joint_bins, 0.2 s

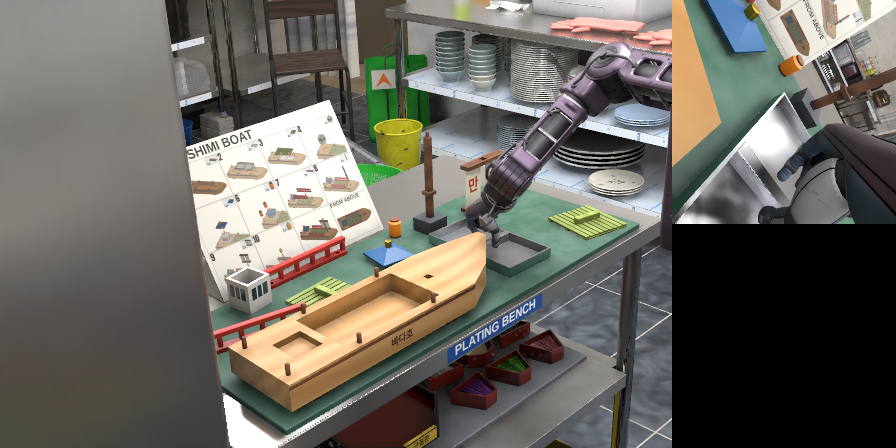R joints 92 28 -130 94 44 -66 94, 552 -178 856, -6 -30 -95, 98 -19 0, 16, tips 13 19 104, 12 59 106, 5 37 63, -8 34 55, -18 33 50. Torso joints 693. Base. Camera -329 1242 1673, 61 -67 -42, -76 -64 -7

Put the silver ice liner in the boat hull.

127 128 128 127 127 128 128 51 128 128 128 128 128 128 128 128 128 128 128 128 128 128 128 128 128 128 128
